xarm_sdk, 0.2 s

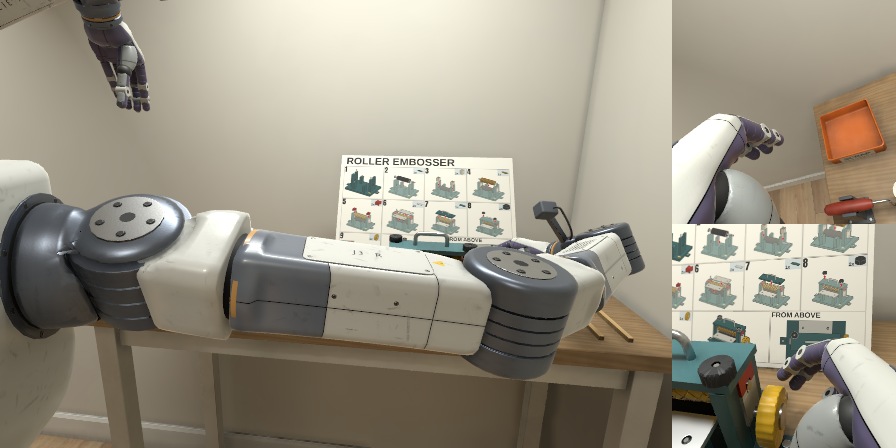R 357 -747 59, 42 58 -70, 89 -40 21, 69, tips 15 5 124, 24 89 126, 6 88 126, -10 40 65, -21 39 59. L 512 -97 376, 0 0 -100, -100 0 0, 96, tips 15 12 123, 21 -106 124, 4 -106 125, -13 -107 122, -28 -104 102. Base. Camera -299 -344 335, 96 -16 -24, -16 -99 1
right.set_servo_cartesian([356.6, -747.0, 58.9, 163.1, -43.3, 77.7])
right.set_gripper_position(610)
right.move_thumb(14.6, 4.7, 124.4)
right.move_index(23.7, 89.2, 125.9)
right.move_middle(6.1, 88.0, 125.5)
right.move_ring(-9.8, 40.3, 65.1)
right.move_little(-21.0, 38.9, 58.6)
left.set_servo_cartesian([511.7, -97.5, 375.7, 180.0, 0.0, -90.0])
left.set_gripper_position(850)
left.move_thumb(15.0, 12.0, 123.1)
left.move_index(21.1, -105.6, 124.2)
left.move_middle(4.0, -106.2, 125.3)
left.move_ring(-12.6, -106.9, 121.5)
left.move_little(-28.2, -104.4, 102.2)
base.move(0.0, 0.0, 0.0)

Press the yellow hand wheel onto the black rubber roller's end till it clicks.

right.set_servo_cartesian([349.0, -746.4, 77.9, 163.1, -43.2, 77.7])
right.move_thumb(14.7, 4.8, 124.4)
right.move_index(23.6, 89.0, 125.9)
right.move_middle(6.0, 88.2, 125.6)
right.move_ring(-9.8, 40.3, 65.6)
right.move_little(-20.7, 39.4, 59.8)
left.set_servo_cartesian([511.5, -97.3, 375.9, 180.0, 0.0, -90.0])
